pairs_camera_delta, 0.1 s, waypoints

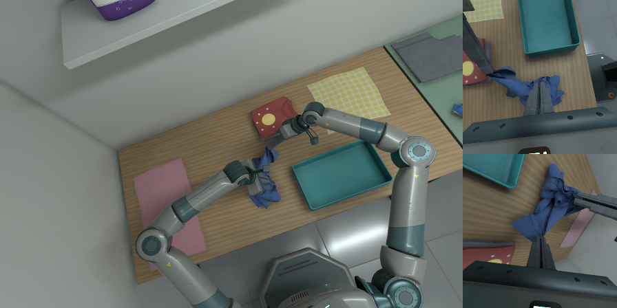R 172 -34 1138, -49 43 76, -74 26 -62, 2. L 144 111 1087, 50 18 85, 31 88 -36, 4. Base. Camera 1207, -20 -36 -91

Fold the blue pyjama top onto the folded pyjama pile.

R: position x=-19 y=-3 z=-16 rotation rx=-5.8 ry=+8.2 rz=+13.0 grip=-2 | L: position x=-32 y=+21 z=-23 rotation rx=+0.0 ry=+0.0 rz=+0.1 grip=-4 | base forward=+0 left=+0 turn_left=+0.0
